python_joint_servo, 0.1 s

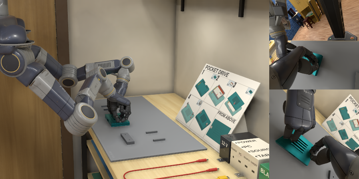R joints 21 49 -75 97 19 -84 55, 501 -12 40, -1 1 -100, 99 12 -1, 4, tips 13 34 124, 25 52 126, 6 55 125, -10 42 56, -22 42 51. L joints 16 58 -45 53 74 -111 -103, 501 108 40, 0 0 -100, 67 74 0, 5, tips 17 -35 125, 23 -57 126, 6 -54 125, -10 -42 56, -22 -41 51. Torso joints 587. Base. Camera 110 -1536 575, 28 93 -25, 96 -29 0
right.servo_j([0.359, 0.852, -1.314, 1.686, 0.326, -1.471, 0.962])
right.gripper.move(0.004)
right.move_thumb(0.013, 0.034, 0.124)
right.move_index(0.025, 0.052, 0.126)
right.move_middle(0.006, 0.055, 0.125)
right.move_ring(-0.010, 0.042, 0.056)
right.move_little(-0.022, 0.042, 0.051)
left.servo_j([0.276, 1.007, -0.790, 0.930, 1.286, -1.935, -1.804])
left.gripper.move(0.005)
left.move_thumb(0.017, -0.035, 0.125)
left.move_index(0.023, -0.057, 0.126)
left.move_middle(0.006, -0.054, 0.125)
left.move_ring(-0.010, -0.042, 0.056)
left.move_little(-0.022, -0.041, 0.051)
torso.move(0.587)
base.move(0.000, 0.000, 0.000)

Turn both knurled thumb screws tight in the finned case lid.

right.servo_j([0.289, 0.854, -1.297, 1.662, 0.258, -1.566, 1.105])
right.gripper.move(0.000)
right.move_thumb(0.020, 0.048, 0.119)
right.move_index(0.022, 0.044, 0.123)
right.move_middle(0.005, 0.048, 0.122)
right.move_ring(-0.011, 0.042, 0.056)
left.servo_j([0.264, 1.065, -0.888, 0.867, 1.355, -1.949, -1.918])
left.gripper.move(0.000)
left.move_thumb(0.013, -0.049, 0.120)
left.move_index(0.022, -0.051, 0.124)
left.move_middle(0.006, -0.053, 0.124)
left.move_ring(-0.011, -0.043, 0.056)
left.move_little(-0.022, -0.042, 0.051)
